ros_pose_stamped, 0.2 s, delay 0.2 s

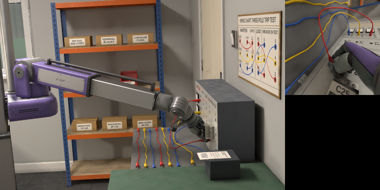R 741 -477 865, 58 -33 -74, 31 93 -17, 0, tips 18 41 120, 17 62 122, 7 33 70, -8 29 64, -17 30 57. Base. Camera -71 -1974 1391, 32 93 -18, 94 -34 -5
pose: {position: {x: 0.7406, y: -0.4772, z: 0.8649}, orientation: {x: 0.119, y: 0.925, z: -0.137, w: 0.333}}
gripper: {position: 0.0000}
thumb: {thumb_x: 0.0175, thumb_y: 0.0411, thumb_z: 0.1205}
index: {index_x: 0.0169, index_y: 0.0622, index_z: 0.1223}
middle: {middle_x: 0.0067, middle_y: 0.0329, middle_z: 0.0703}
ring: {ring_x: -0.0076, ring_y: 0.0289, ring_z: 0.0641}
little: {little_x: -0.0170, little_y: 0.0305, little_z: 0.0569}
base: {forward: 0.0000, left: 0.0000, turn_left: 0.000}

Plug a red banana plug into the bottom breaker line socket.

pose: {position: {x: 0.7470, y: -0.4810, z: 0.8637}, orientation: {x: 0.120, y: 0.925, z: -0.138, w: 0.334}}
thumb: {thumb_x: 0.0187, thumb_y: 0.0675, thumb_z: 0.1057}
index: {index_x: 0.0213, index_y: 0.0314, index_z: 0.1094}
middle: {middle_x: 0.0066, middle_y: 0.0329, middle_z: 0.0709}
ring: {ring_x: -0.0086, ring_y: 0.0289, ring_z: 0.0624}
little: {little_x: -0.0161, little_y: 0.0306, little_z: 0.0572}
base: {forward: 0.0002, left: -0.0001, turn_left: 0.000}
